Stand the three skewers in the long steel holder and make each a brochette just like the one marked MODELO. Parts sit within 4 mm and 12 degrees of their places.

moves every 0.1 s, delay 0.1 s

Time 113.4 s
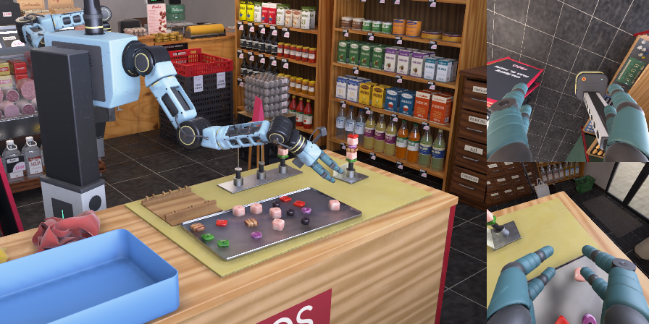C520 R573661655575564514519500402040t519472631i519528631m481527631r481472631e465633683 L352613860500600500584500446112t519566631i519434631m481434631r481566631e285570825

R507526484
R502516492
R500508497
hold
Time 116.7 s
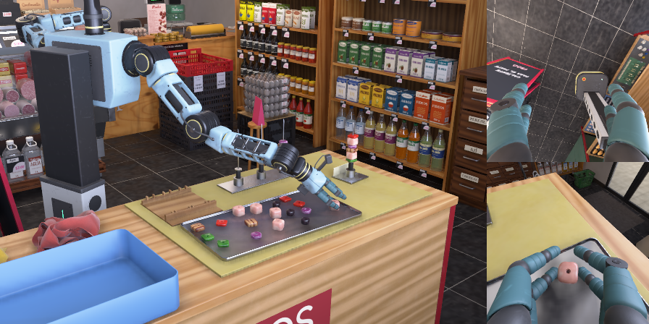C520 R575677651575565513517500401016t519483630i519515629m481522630r481479631e469629682 L352613860500600500584500446112t519566631i519434631m481434631r481566631e285570825

R499487500i500506502
R497476501r500501500
R490464505m500497500
R481456511r500502499
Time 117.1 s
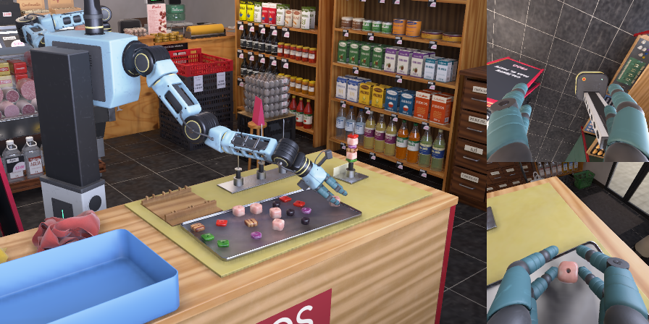C520 R574670651575565513517500401025t519479631i519520631m481523632r481478632e467631683 L352613860500600500584500446112t519566631i519434631m481434631r481566631e285570825

R472452519501501499500
R465452527501504499500m500497499r500503499
R462455533500508500500
R461457538500513500500m500496499
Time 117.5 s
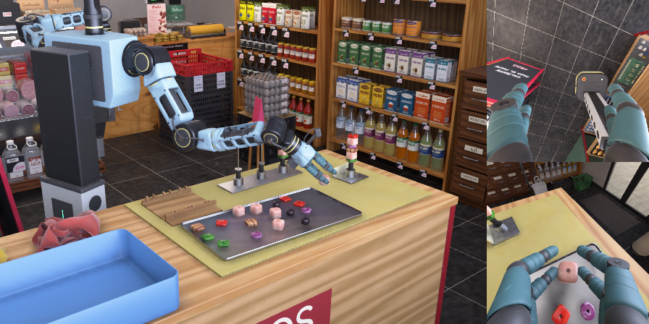C520 R563654659576565509512500401025t519479631i519521631m481522632r481477631e456640688 L352613860500600500584500446112t519566631i519434631m481434631r481566631e285570825

R463459542501517500500r500504499
R464461545501520500500m500496499
R467464548501522500500
R470466550501523500500
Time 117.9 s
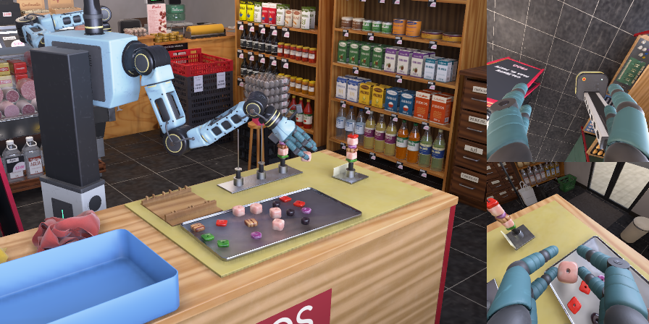C520 R551641674576565492490499401026t519479631i519521631m481522632r481478631e448646700 L352613860500600500584500446112t519566631i519434631m481434631r481566631e285570825

R473468552501523500500m500496498r500505499e496504537
R477470554501524500500m500495498e501500536
R480473557501524500500e507497536
R483475560501524500500r500505499e512494538
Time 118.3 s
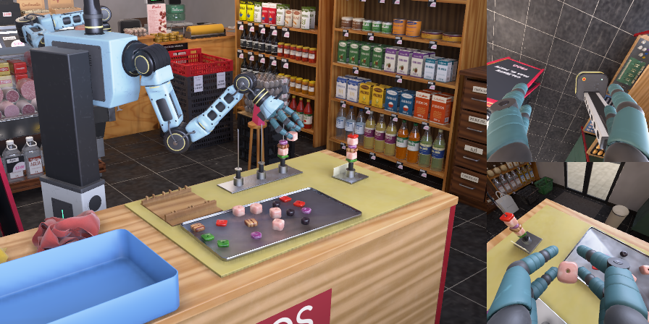C520 R542631692570565471462500407026t519479631i519521631m481522631r481478631e447647713 L352613860500600500584500446112t519566631i519434631m481434631r481566631e285570825

R487478563500523500500e517490539
R491480564500522500500r500506499e518485543
R496485563500520500500e513480555
R500489560500517500500m500495499e506476561
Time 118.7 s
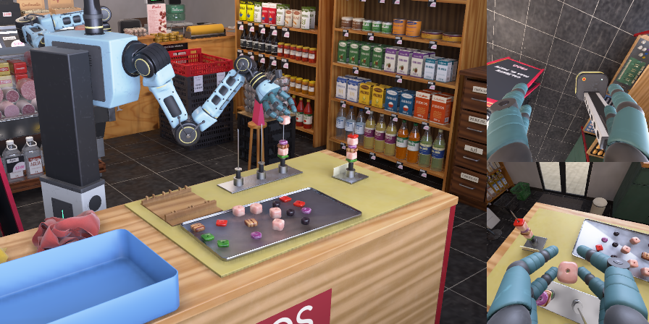C520 R538624714560565454439500421026t519479631i519521631m481522631r481478632e452643728 L352613860500600500584500446112t519566631i519434631m481434631r481566631e285570825

R502494547500512500500r500506498e502480549
R503498533
R502501517500503500500
Rm500494499r500506498
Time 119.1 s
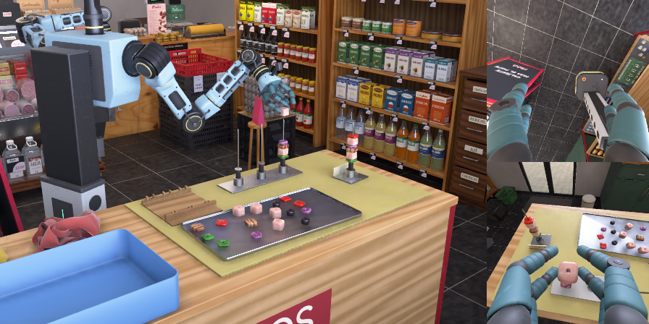C520 R538623728555565447431500428026t519479631i519521631m481522631r481479631e453637740 L352613861500600500584500446112t519566631i519434631m481434631r481566631e285570825

hold
hold
R500500500
Rm500493499
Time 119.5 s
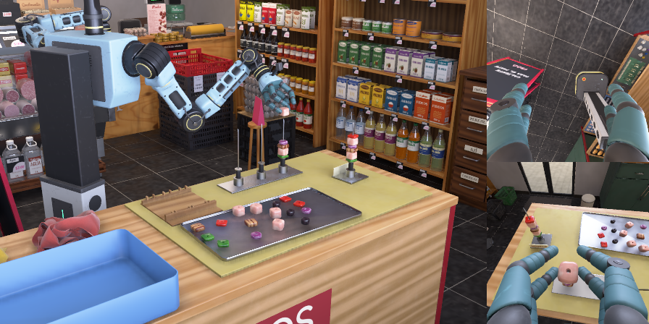C520 R538623728554565447430500428026t519479631i519521631m481522631r481479631e453637741 L352613860500600500584500446112t519566631i519434631m481434631r481566631e285570825

Rm500493498
Rr500506499
Rm500493498
R500500497m500493498
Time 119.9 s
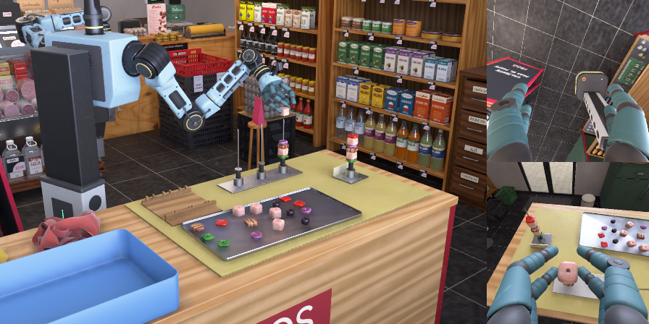C520 R538623728554565447430500428026t519479631i519521631m481521631r481478631e453637741 L352613860500600500584500446112t519566631i519434631m481434631r481566631e285570825

Rr500507498
hold
hold
R500506498m500493498r500508498
R500512497
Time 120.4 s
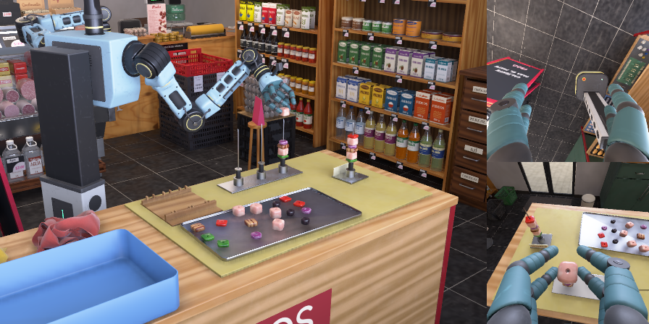C520 R539623728554565447430500428026t519479631i519521631m481521631r481478631e453637741 L352613860500600500584500446112t519566631i519434631m481434631r481566631e285570825

R500517498
R500518498
R500524499
R500531499
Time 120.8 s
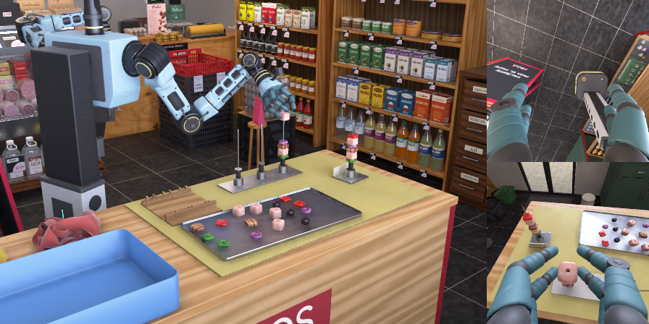C520 R539629727554565447430500428026t519479631i519521631m481521631r481478631e450639739 L352613860500600500584500446112t519566631i519434631m481434631r481566631e285570825

R500539499
R499542499
R499537499
R499526499m500492498
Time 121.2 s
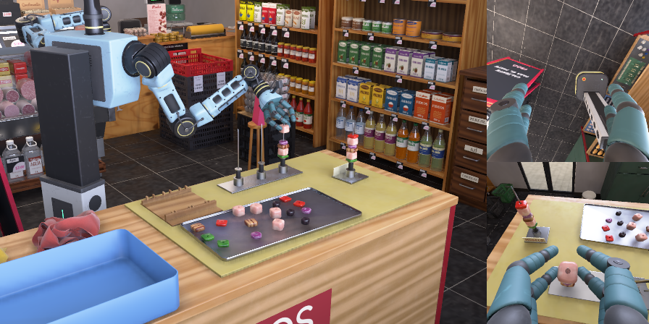C520 R539642727554565447430500428026t519479631i519521631m481521631r481478631e444643736 L352613860500600500584500446112t519566631i519434631m481434631r481566631e285570825

R499515499
Rr500509497
hold
hold
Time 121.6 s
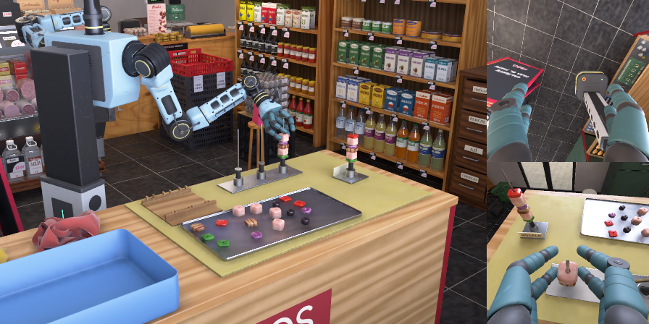C520 R538647727555565447430500428026t519479631i519521631m481521631r481479631e442643735 L352613860500600500584500446112t519566631i519434631m481434631r481566631e285570825

hold
Rt500493500i500507500m500500498r500501498
Rm500501498r500499499
Ri500506500m500502499r500498499
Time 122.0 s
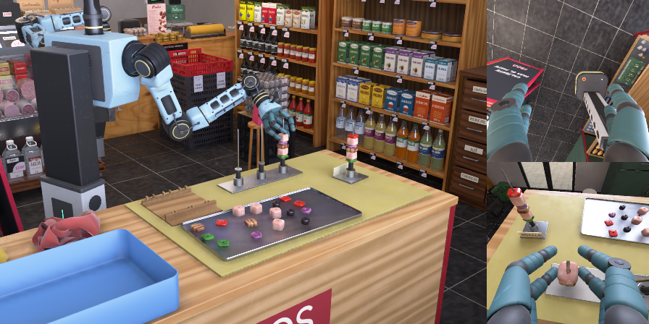C520 R539648727554565447430500428035t519474631i519525631m481523630r481478630e442643735 L352613860500600500584500446112t519566631i519434631m481434631r481566631e285570825

Rm500502499r500498500
Rm500503500r500497500
Rm500504501r500496501
R500494499r500496501e504499498
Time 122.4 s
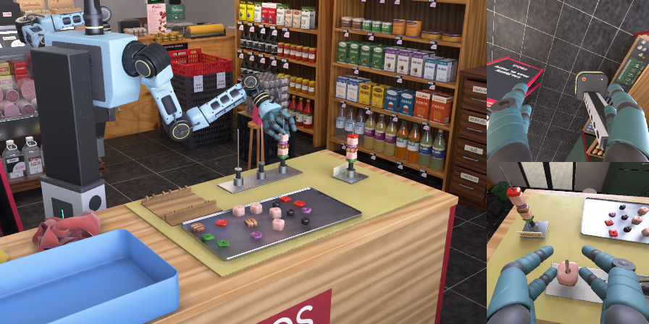C520 R539648727554565447430500428040t519472631i519528631m481526630r481475630e442643735 L352613860500600500584500446112t519566631i519434631m481434631r481566631e285570825

R501485499
R501471499
R500457499
R499452494500501500500
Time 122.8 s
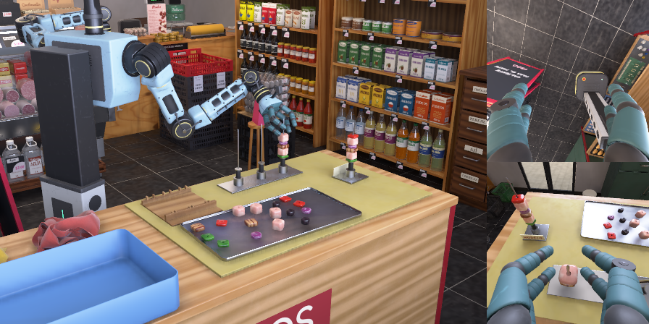C520 R539639728554565447430500428040t519472631i519528631m481527631r481472631e446642737 L352613860500600500584500446112t519566631i519434631m481434631r481566631e285570825

R497455487500503500500
R493466475500505500500
R489478461500506500500e509500492
R485490449500507500500e502507484
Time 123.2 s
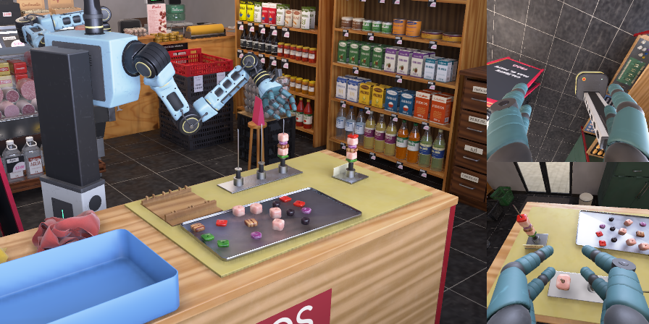C520 R537626721552565445427500431040t519472631i519528631m481527631r481472631e451639738 L352613860500600500584500446112t519566631i519434631m481434631r481566631e285570825

R482500442500509500500e496510480
R480507440499510500500e492512480
R478512440499511500500e488512480
R477516441499511500500e486512480
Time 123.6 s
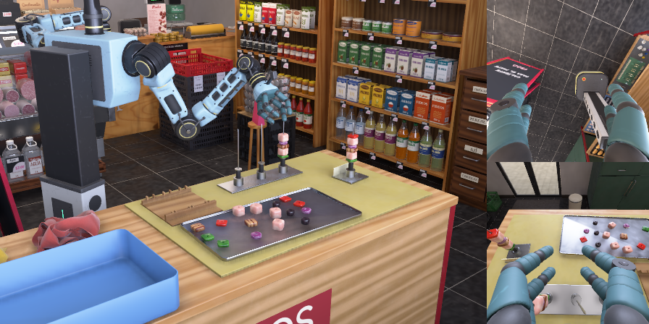C520 R530627700546565440421500439040t519472631i519528631m481527631r481472631e449643731 L352613860500600500584500446112t519566631i519434631m481434631r481566631e285570825

R476518442500512500500e484510481
R476520443500512500500e484509482
R475522443500513500500e483508483
R474523444499513500500e483508484
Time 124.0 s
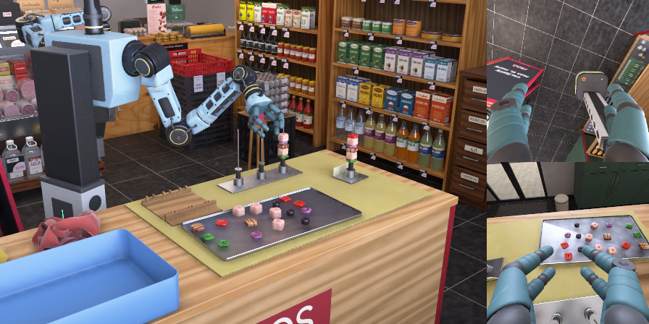C520 R522634680538565434413500451040t519472631i519528631m481527631r481472631e443646724 L352613860500600500584500446112t519566631i519434631m481434631r481566631e285570825

R473524445499513500500e483507485
R473524446499512500500e483506486
R472526447500512501500e484505486
R471527447500512501500e484504486
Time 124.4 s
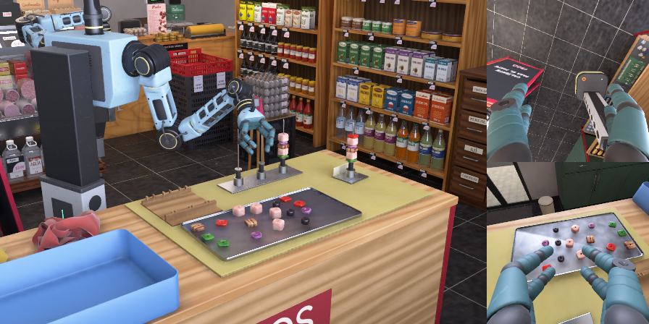C520 R513642661527565429407500464040t519472631i519528631m481527631r481472631e437649719 L352613860500600500584500446112t519566631i519434631m481434631r481566631e285570825

R471528448500512500500e485503486
R470528449500512500500e485503487
R469529450500512500500e485502487
R468530450500511500500e486501487
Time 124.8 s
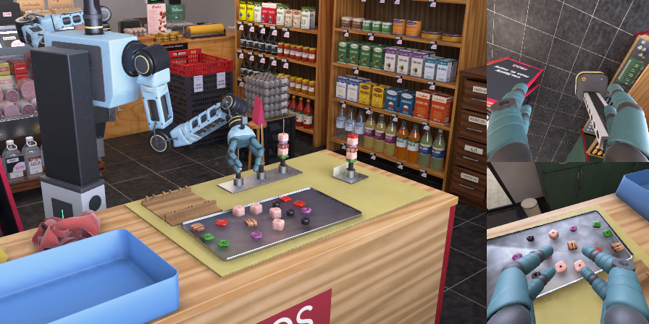C520 R503652644517565426403500478040t519472631i519528631m481527631r481472631e432650714 L352613860500600500584500446112t519566631i519434631m481434631r481566631e285570825

R468531451499511500500e486501487
R468533453499510500500e487501487
R469534457500508500500e487501488
R473531464500507500500e489500490
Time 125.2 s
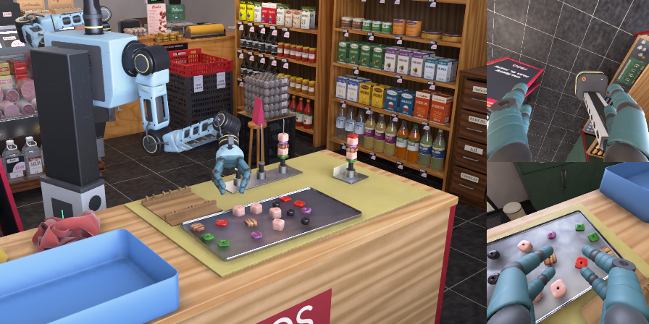C520 R492662627508564424401500489040t519472631i519528631m481527631r481472631e428650710 L352613860500600500584500446112t519566631i519434631m481434631r481566631e285570825

R481526475
R489518486500503500500
R494511493
hold
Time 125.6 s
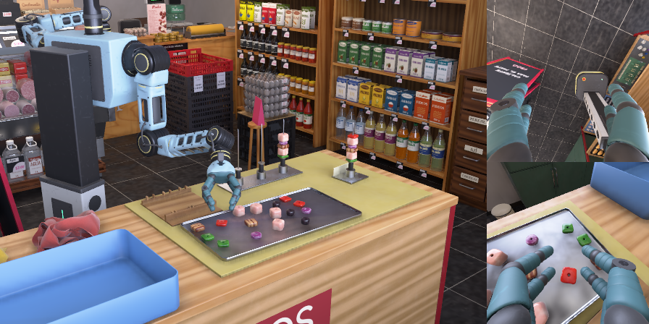C520 R487669621505564424400500494040t519472631i519528631m481527631r481472631e426650708 L352613860500600500584500446112t519566631i519434631m481434631r481566631e285570825

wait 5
R500501500
hold
hold
hold
R500501499500504500500
R500503499500508500500
